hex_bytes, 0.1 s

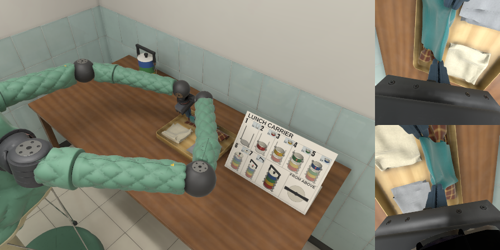R 88 1044 1145, 8 96 28, 64 -26 72, 2. L 0 1047 1220, 17 96 20, -64 27 -72, 2. Base. Camera 1931, 0 68 74, 100 1 0

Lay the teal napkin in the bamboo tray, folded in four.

7FC78C8197F8806801F6D80487881180E7F6803F69800800800
